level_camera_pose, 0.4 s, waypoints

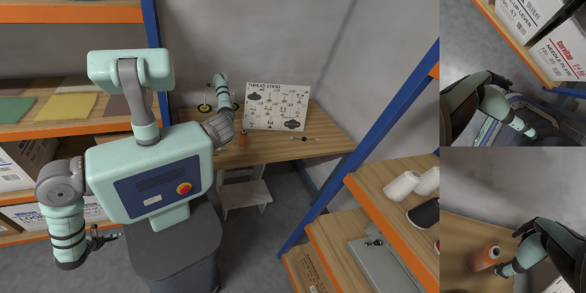R 61 738 1206, -1 100 1, 39 -1 92, 43, tips 13 2 104, 12 77 106, 5 37 62. L -486 1151 448, 77 43 47, 56 -81 -18, 81, tips 13 10 103, 18 -89 104, 3 -89 105. Base. Camera 1657, 4 70 71, 100 -6 0
R515684551499600501539499592043t500500500i500500500m500500500 L379788362577543547556419482081t500500500i500500500m500500500 B500500500

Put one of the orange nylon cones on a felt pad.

R515686553500600501537499593043m500499500
